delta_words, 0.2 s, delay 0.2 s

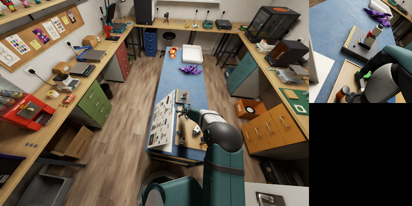R 242 787 453, -16 99 7, 38 0 93, 20, tips 15 21 124, 15 70 125, 6 43 72. Base. Head 77 55. Camera 1684, 0 82 57, 100 0 0

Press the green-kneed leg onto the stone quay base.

R left 2 down 27 away 1 tipaway 0 open 1t500501500i500502500m500500502 B500500500
